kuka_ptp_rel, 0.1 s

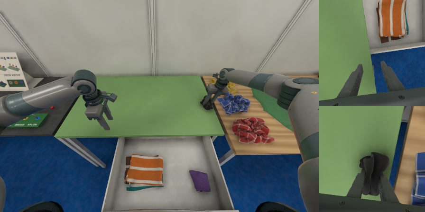R joints 82 38 -106 58 106 -66 15, 734 -355 820, 0 17 -99, 1 -99 -17, 32. L joints 66 54 -68 128 80 -100 -18, 476 264 953, 1 0 -100, -100 -2 -1, 51. Torso joints 743. Base. Head 0 48. Camera 135 0 1467, 67 0 -75, 0 -100 0

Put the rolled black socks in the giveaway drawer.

R: PTP_REL {A1 0.38, A2 0.25, A3 0.01, A4 0.59, A5 -0.10, A6 -0.24, A7 0.38}
R: GRIP(30.3)
